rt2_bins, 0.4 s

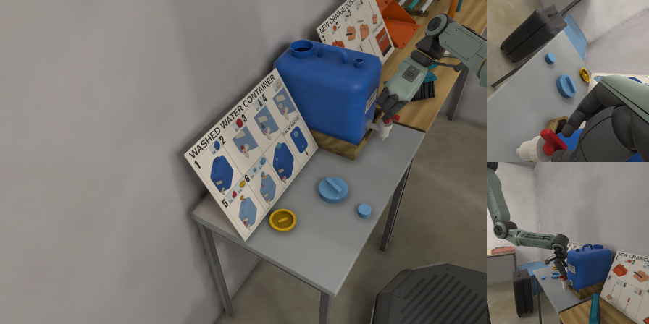R 488 -90 138, 33 8 -94, -23 97 0, 12, tips 20 35 149, 21 77 150, 8 53 84, -13 49 78. Camera -21 787 935, 59 -38 -71, -62 -77 -10

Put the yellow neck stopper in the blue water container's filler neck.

0 128 128 134 128 128 128 231 128 128 128 128 128 128 128 128 132 128 128 128
